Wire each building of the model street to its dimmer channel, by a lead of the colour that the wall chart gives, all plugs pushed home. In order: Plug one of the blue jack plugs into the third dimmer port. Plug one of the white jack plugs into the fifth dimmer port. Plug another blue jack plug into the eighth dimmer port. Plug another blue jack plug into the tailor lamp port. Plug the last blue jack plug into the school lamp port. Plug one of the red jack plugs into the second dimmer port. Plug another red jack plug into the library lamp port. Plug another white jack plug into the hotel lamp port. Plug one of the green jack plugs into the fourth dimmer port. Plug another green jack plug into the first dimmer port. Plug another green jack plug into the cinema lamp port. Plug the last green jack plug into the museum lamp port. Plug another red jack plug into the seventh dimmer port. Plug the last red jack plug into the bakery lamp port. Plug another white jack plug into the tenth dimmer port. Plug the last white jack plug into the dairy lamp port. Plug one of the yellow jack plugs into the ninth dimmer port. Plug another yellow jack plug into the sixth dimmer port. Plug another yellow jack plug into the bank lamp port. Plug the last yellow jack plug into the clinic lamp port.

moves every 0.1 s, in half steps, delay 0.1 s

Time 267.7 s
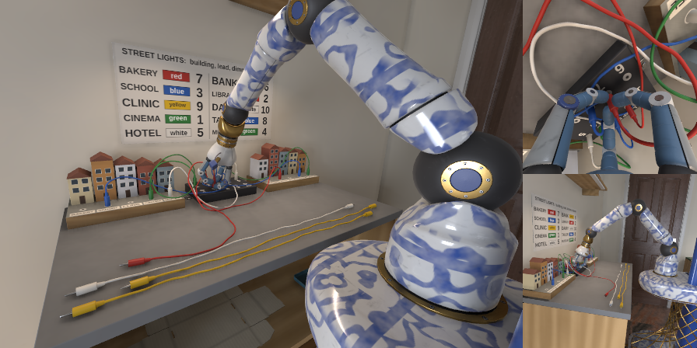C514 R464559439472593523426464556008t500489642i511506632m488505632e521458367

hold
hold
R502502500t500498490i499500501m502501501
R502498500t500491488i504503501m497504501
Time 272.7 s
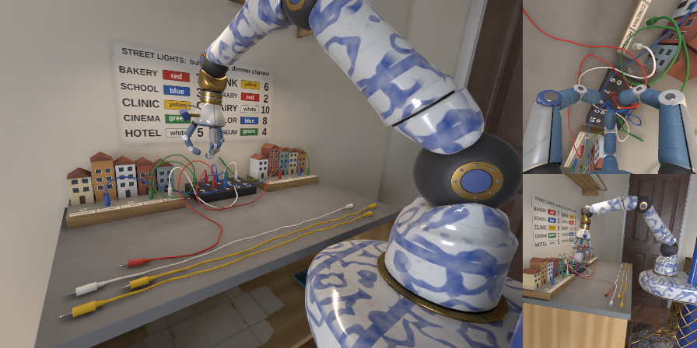C514 R460532419488599503456492590029t500478633i520511633m480512633e518455357

R487498393483560505500
R485500393481560504500
R483504392479560504500e513480446
R485510393479560502500
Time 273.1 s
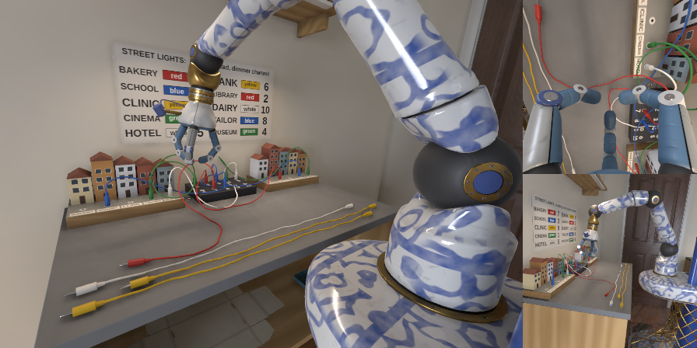C514 R457533393483598495505505600029t500478633i519511632m480512633e523446341

R485522393480560500500
R487536395480560500500
R485552395478560499500
R486564399478558499500
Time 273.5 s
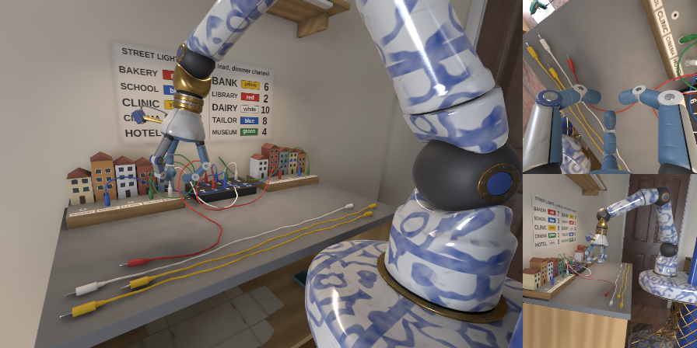C514 R454540370480597489548519586029t500478633i519511632m480512633e525444332

R486570409480552498500
R489570422482544498500
R492560437486536499500
R495544454490526498500
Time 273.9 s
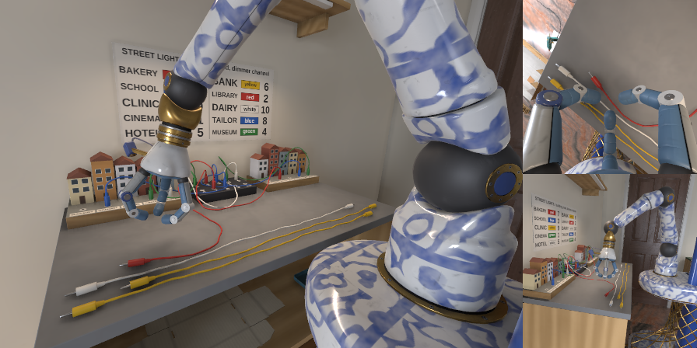C514 R451553354477596485572527564029t500478633i519511632m480512633e522446328

R498526471494516499500
R499514485496508499500
R499504494
hold
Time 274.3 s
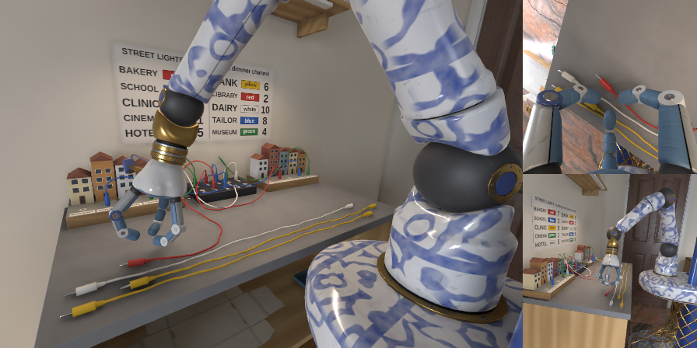C514 R451558349477596483579529555029t500478633i519511632m480512633e519448325

hold
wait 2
R498504500500504502500
R495510497500510502500
R489518492500518500500
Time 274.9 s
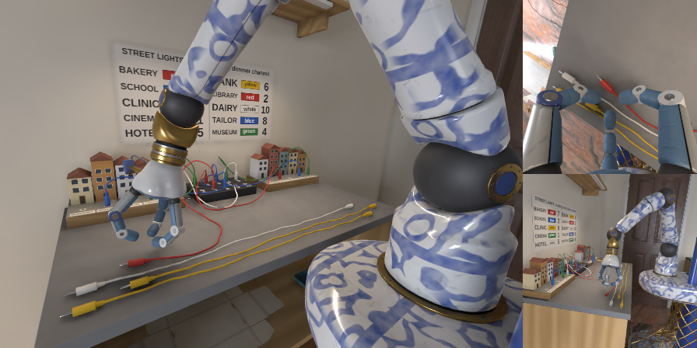C514 R450559349475596484580530552029t500478633i519511632m480512633e519448325

R484526487500522500500
R484528489502522500500
R487526491502520502500e484516480
R491526494500514502500
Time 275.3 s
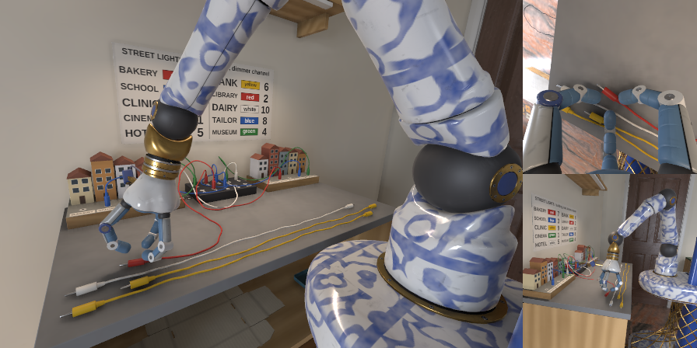C514 R447564347474596488587529540029t500478633i519511632m480512633e516450323

R495524495
R498518498500502500500
R500514500
hold
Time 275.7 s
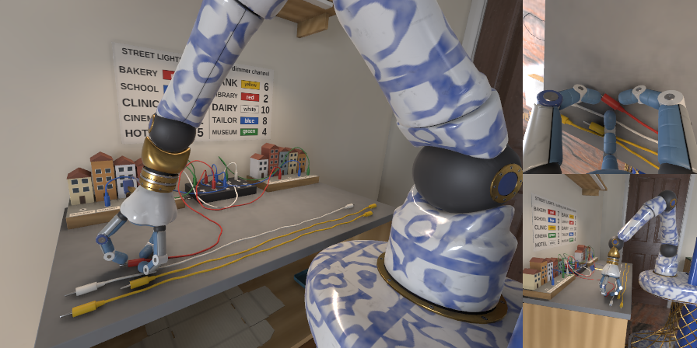C514 R446569346473596489589529536029t500478633i519511632m481511632e513453321

hold
Ri501500501
hold
Rm501500501
R498504500
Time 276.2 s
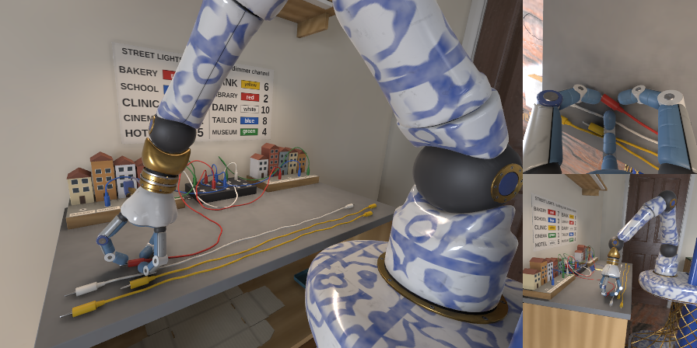C514 R446569346473596489589529536028t500478633i519511632m480511632e513453321

hold
Ri501501501
Rt500503500i498499501m502500501
Rt500505500i496498501m504498501
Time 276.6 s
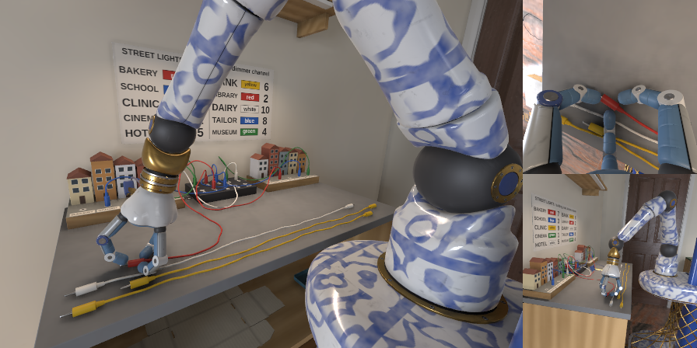C514 R446569346473596489589529536028t500478633i519511632m481510632e513453321

R498502500t500505500
Rt500501500i496498500m504498500
Rt500498500i496498500m504498500
Ri496498500m504498500
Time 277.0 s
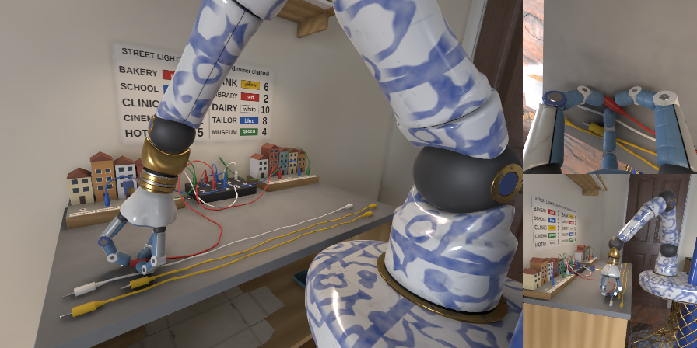C514 R446569346473596489589529536018t500482632i514508633m485508632e513453321

Ri496498500m504498500
Ri496498500m502500500
Rt500507497i492496495m508496495
R500496500t500513492i485492487m515492488
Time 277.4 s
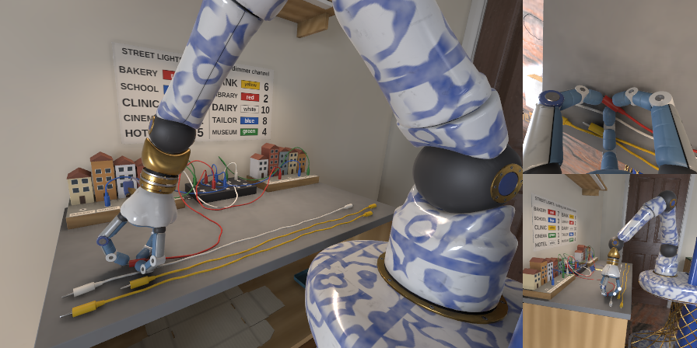C514 R446569346473596489589529536015t500480632i511506633m487507633e513453321

R500486500t500517489i480489480m521489481
R500476500t500515491i480489482
R500468500m520489483
R500468500
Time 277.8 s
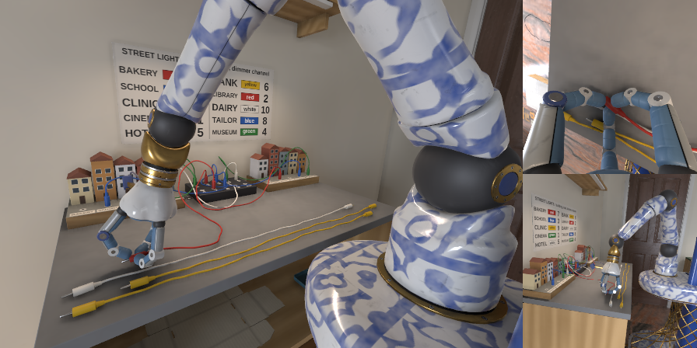C514 R446566346472596489589530536010t500485631i510505632m488506631e514452321

R500468500
R500476500
R500486500
hold
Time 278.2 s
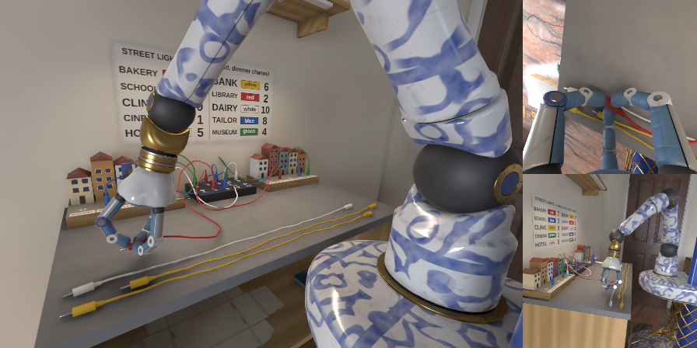C514 R446560346472595489588530536010t500485631i510505632m488506631e518449320

R502498500
R502498500
hold
Rt500506504
Rt500507506i486492488m515493489
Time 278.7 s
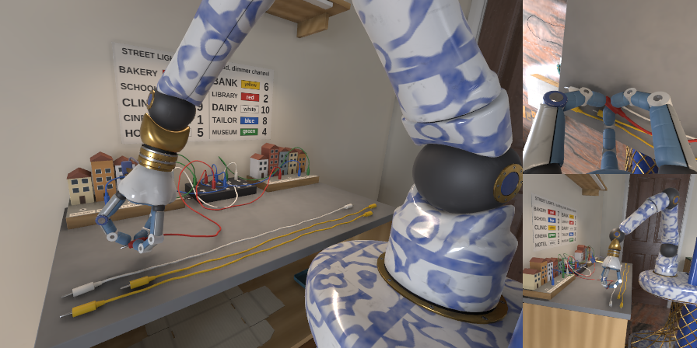C514 R446560346473596489588530536010t500485631i510505632m488506631e518449320

Ri486493488
Rt500508501i484496488
Rt500507500
Rt500508500i484496488
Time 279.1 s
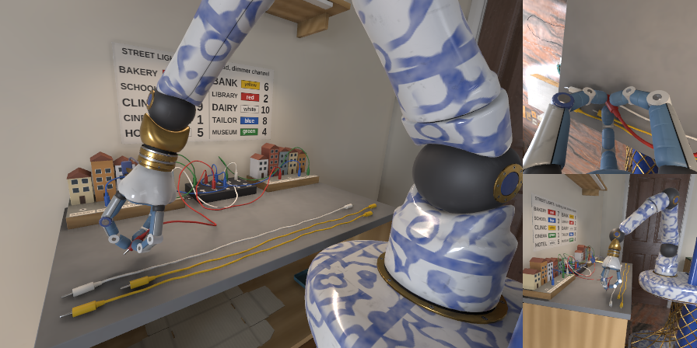C514 R446560346473596489588530536008t500488639i511503632m488504632e518449320

Rm515495489
hold
hold
hold
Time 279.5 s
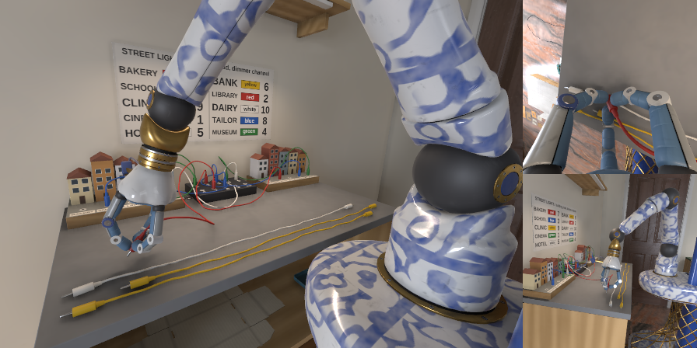C514 R446560346473596489589530536007t500489642i511503633m488504633e518449320

hold
B500502500
B500510500
B500521500
B500531500
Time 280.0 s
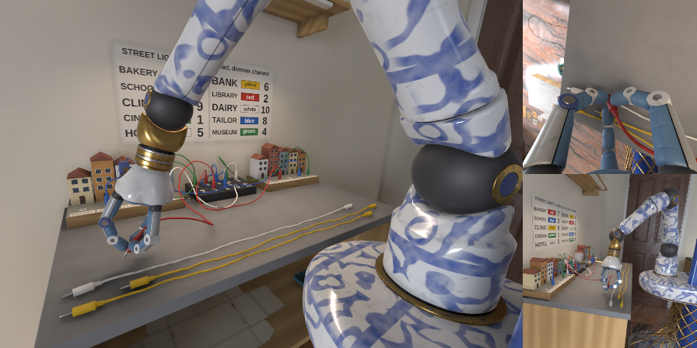C514 R444559344472595489588530536007t500489642i511503633m488504633e517449319

B500537500
B500539500
B500538500
B500533500
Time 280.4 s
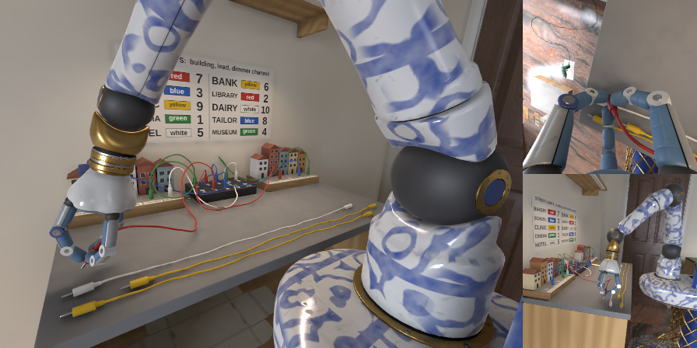C514 R429560334473596489589529536007t500489642i511503633m488504633e502449308

B500525500
B500515500
hold
hold
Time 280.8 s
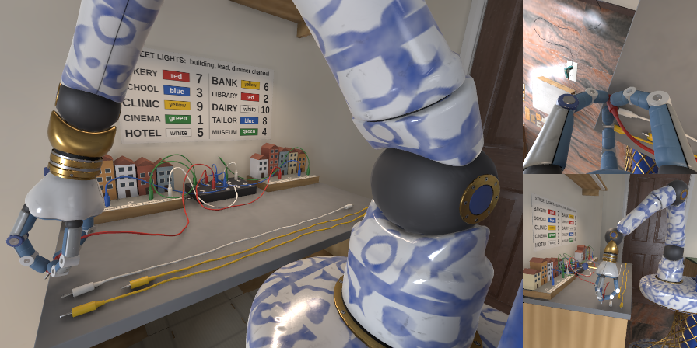C514 R423560330473596489589529536007t500489642i511503633m488504633e496449304

hold
hold
hold
hold
R497490505502494500500
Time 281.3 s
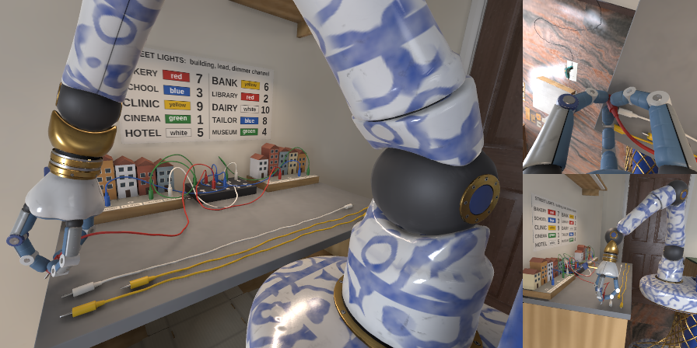C514 R424560330473596489588530536007t500489642i511503633m488504633e496449304

R493480515506486501500
R486462528514474503500
R477444540520462504500
R473434552522454502500
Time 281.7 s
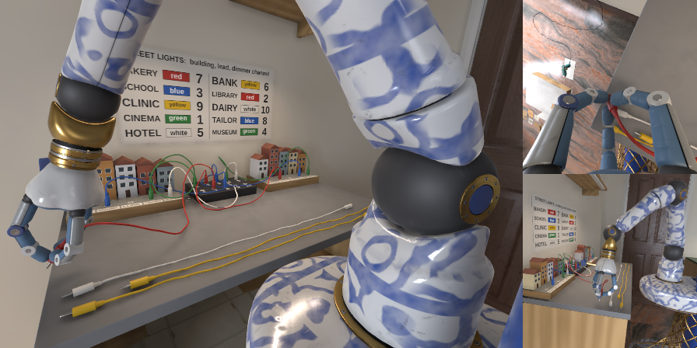C514 R422555333473596491584528547007t500489642i511503633m488504633e497448305

R470434557526448501500
R467442561528444502500
R467452561526444501500
R467464561527446499500
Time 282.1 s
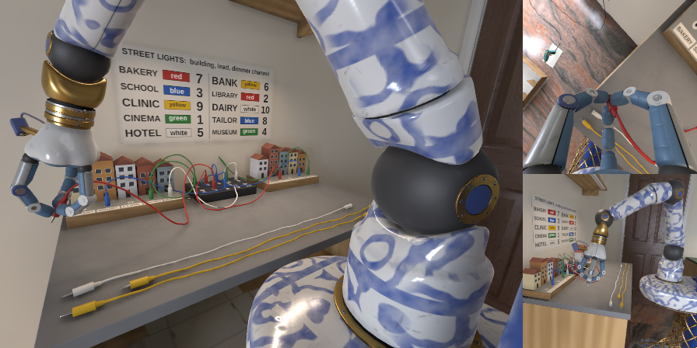C514 R415541347473596499555516582007t500489642i511503633m488504633e496448310

R467474563527444499500
R467486563527444497500
R467496563527444497500
R465500560527446497500
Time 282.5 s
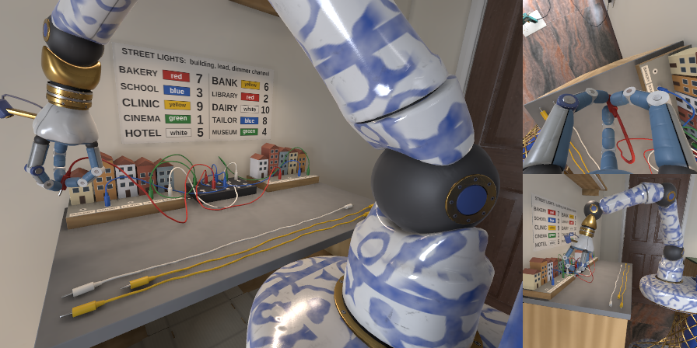C514 R409536359474596506522500598007t500489642i511503633m488504633e492452315

R467498561527446495500
R467498563526446493500
R467500563526446493500
R467504563526444491500
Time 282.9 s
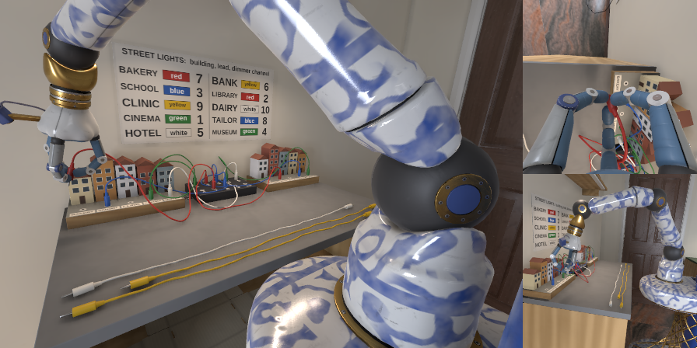C514 R401536372474596513481481596007t500489642i511503633m488504633e486458323

R468508559526446491500
R474534548524452493500
R481558535520462494500
R490564518513476495500e479530502
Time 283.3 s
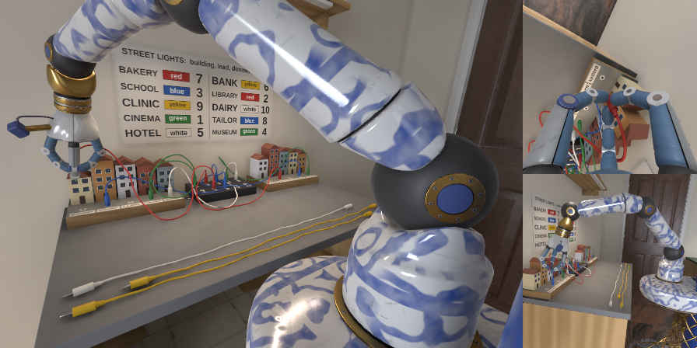C514 R394541385474594521442467574007t500489642i511503633m488504633e479468332

R496556507509486498500
R500536500
R502520498502498500500
R500508498
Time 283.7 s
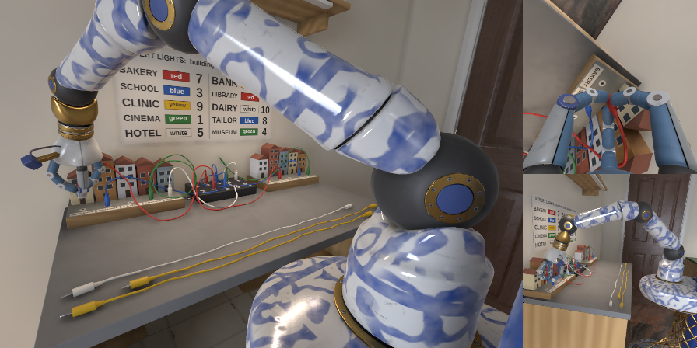C514 R393551387473594523434465567007t500489642i511503633m488504633e477471331

hold
hold
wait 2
R500502498500500498500
R499506496503502496500
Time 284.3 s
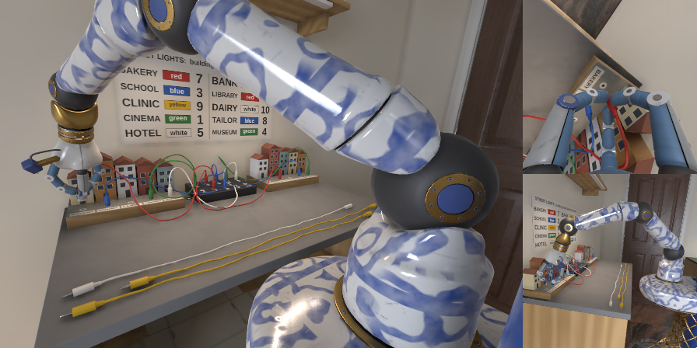C514 R393552387473593524434464566007t500489642i511503633m488504633e477471331

R499512494505504495500
R500516492506504493500
R500516498
R499514504
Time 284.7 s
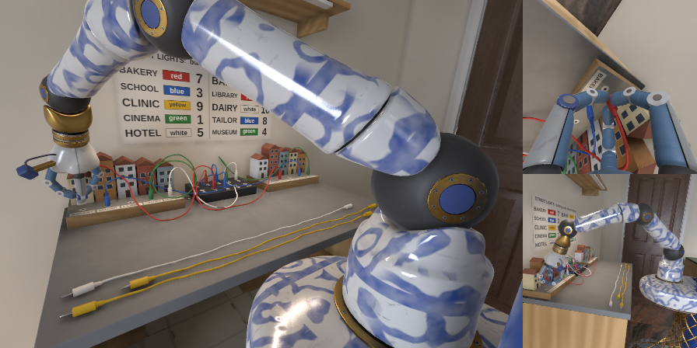C514 R393554386477594527434465567007t500489642i511503633m488504633e475474329

R500510508
R500508508
R501508504
R500508502
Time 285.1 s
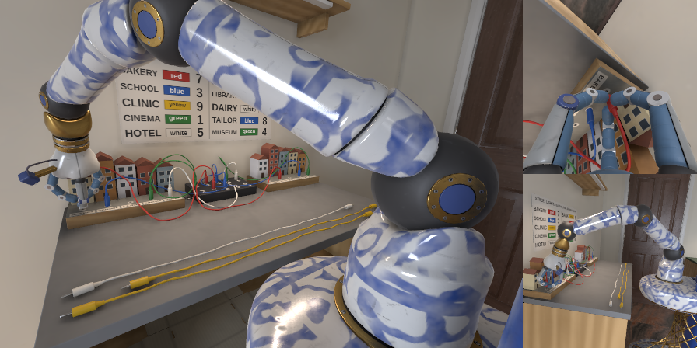C514 R393557387478594527434465567007t500489642i511503633m488504633e474475330

R500512500
R502514502
R502512502
R500510502
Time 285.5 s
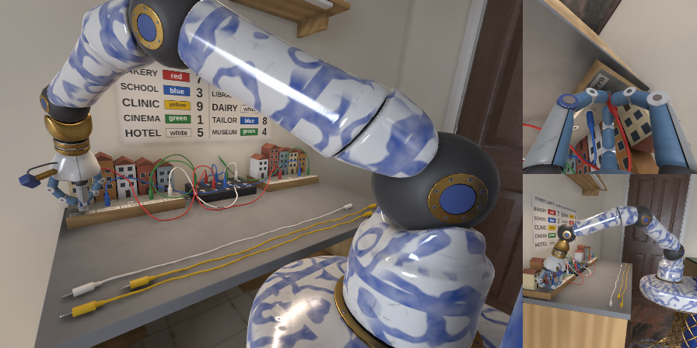C514 R393559387478594527434465567007t500489642i511504633m487504633e474476330

hold
hold
hold
R500502500t500503499i491497494m508497495
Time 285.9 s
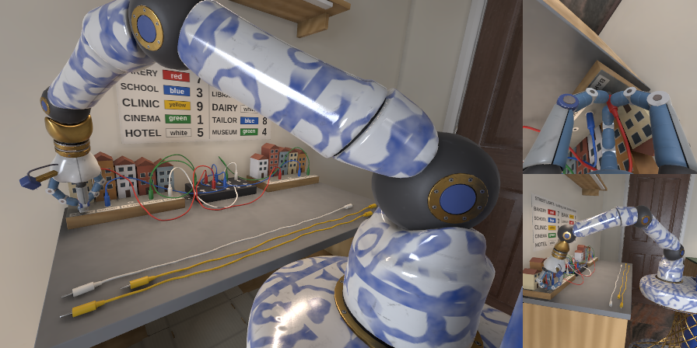C514 R393559387478594527434465567007t500489642i511504633m487504632e473476330

R500498500t500499500i499500500m501500500
Ri501500500m499500500
R500496502t500498500i502501500m499501500
R500494502495500497500t500497500m498501500
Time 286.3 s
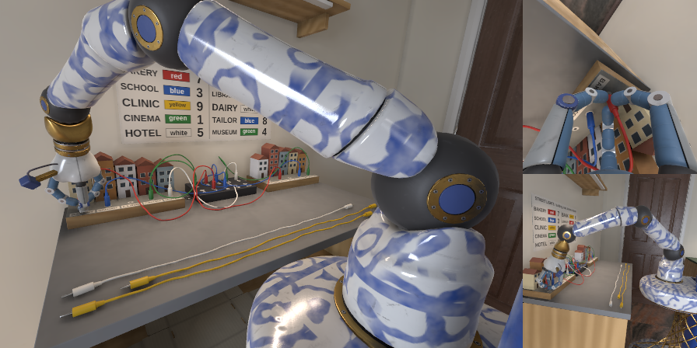C514 R393559387478594527434465567010t500488642i512504633m486505633e474476330

R499488504487498495500t500497499i502502499m498502499
R499484506481498492500t500492496i506505500m494505500
R499482506475498491500t500490494i509507500m492507500
R497482505477498491500t500494494i506505500m494506500
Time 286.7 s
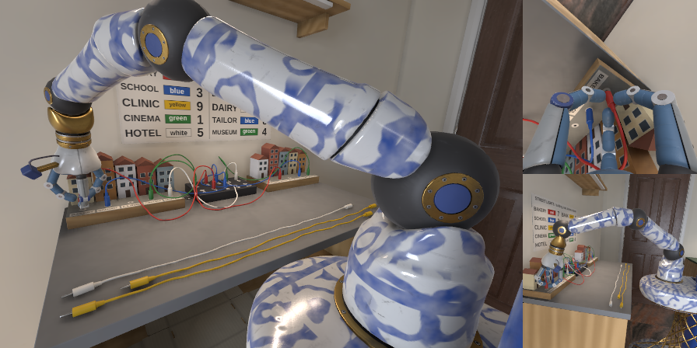C514 R393556388482597517432475569020t500482639i516507633m482508633e473479335

R499486506483498492500t500498496i502502500m498503500
R500492502491500496500t500501497i498500500m502500500
Rt500501498m503499500
R502500500t500501499m503500500
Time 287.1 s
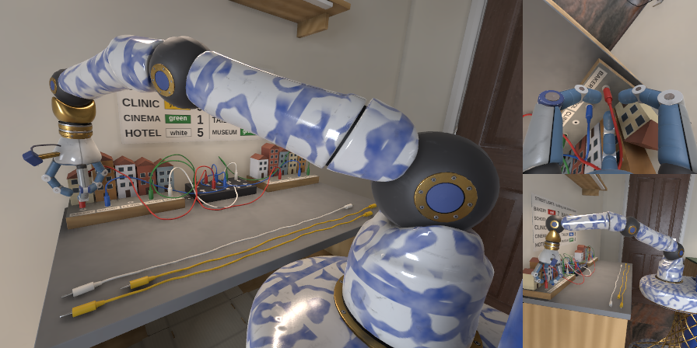C514 R393554388486599507431485571028t500479634i519511633m479511633e472488343

hold
hold
R500500500
Rt500502500i498498500m502498500
Rt500505500i496497500m504497500
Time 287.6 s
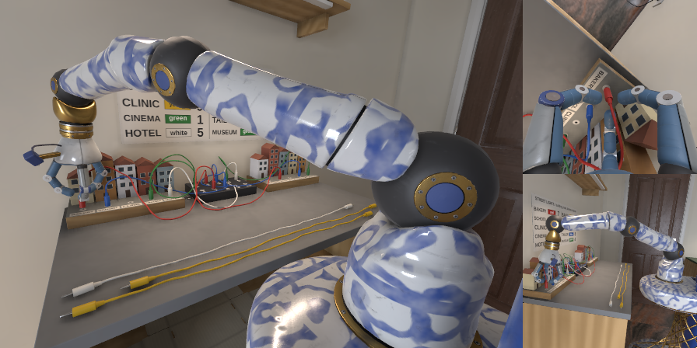C514 R393554388486599507431485571025t500479633i518510633m482511633e472488343

R500502500500498500500i496497500m504497500
Rt500505500i495498500m504498500
Rt500504500i495498500m505498500
R500500500t500504500i495498500m505498500
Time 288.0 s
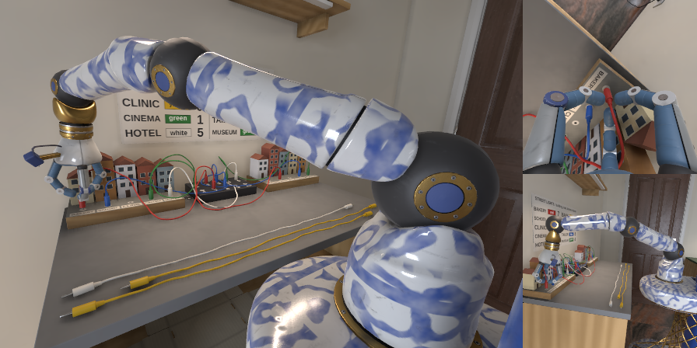C514 R393554388486599507430485570016t500484633i514508633m486508633e472488343

Rt500504500i495497500m505497500
R500502500t500505500i495497500m504497500
R500504500t500505500i495497500m504497500
R500508500t500501499i499499499m501500499
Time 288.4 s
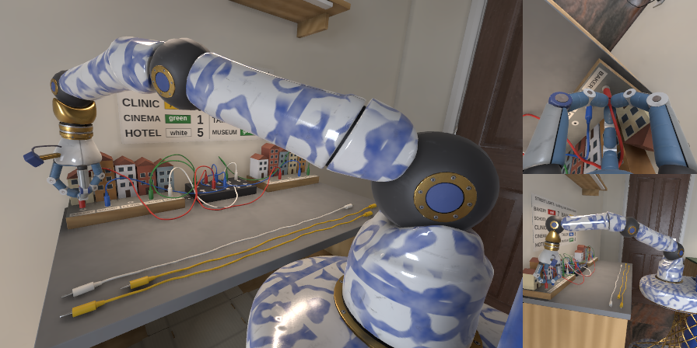C514 R393554388486599507430485570004t500490633i508505633m491505633e472488343

R500514500t500507495i491494492m509494493
R500518500t500513490i483490484m517490485
R500520500t500517488i478487479m522487480
R498524500
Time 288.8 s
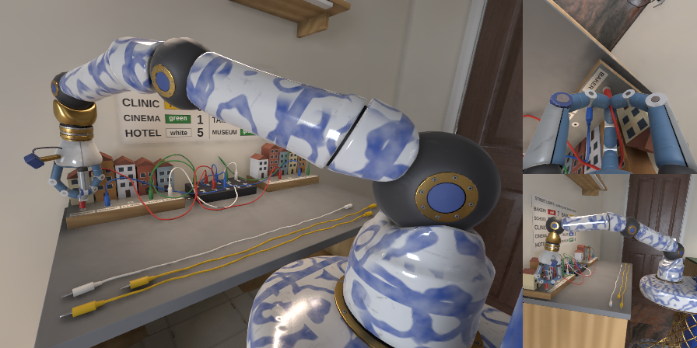C514 R393555388486599507430485570002t500491632i507505632m492506632e472488343

R498526500t500516488
hold
R498520502498500500500
hold
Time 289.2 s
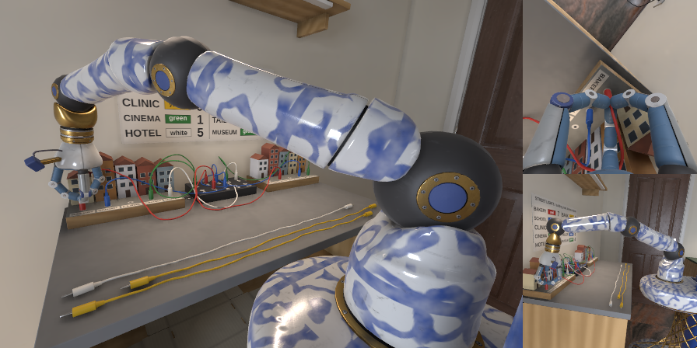C514 R393556388486599507430485570002t500491632i507505633m492506632e472488343

hold
R498514502i479487479m521487480
R498508502t500509492i486491486m515490487
R498504502t500497499i500499496m501498496
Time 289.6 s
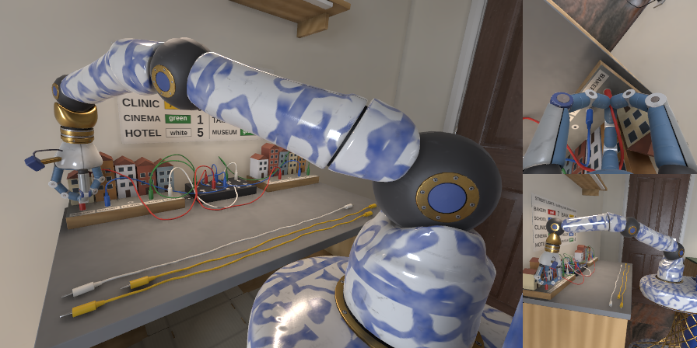C514 R393556388486599506430485570002t500491632i507505633m492506632e472488343

R500500502t500488501i511505500m491505500
R500494500t500487502i513507501m488506501
R500484500t500487502i513507502m488507502
R500474500t500495500i505503501m494503501
